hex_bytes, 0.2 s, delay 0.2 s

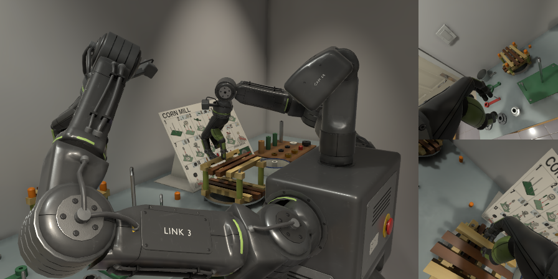R 26 405 1286, 33 92 -23, -74 40 54, 14, tips 15 33 124, 24 62 125, 6 62 125, -10 43 56, -22 42 51. L -229 237 727, 0 100 -1, 86 0 -51, 32, tips 15 -23 124, 24 -71 125, 7 -70 125, -10 -40 66, -21 -39 60. Base. Camera 545, -1 26 97, 100 2 0

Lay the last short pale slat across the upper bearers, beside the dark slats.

81880C814800800800FF08008008008008008008008008008008008008008008008028047FE800800800AAB800800800800800800800800800800800800800800800800800800
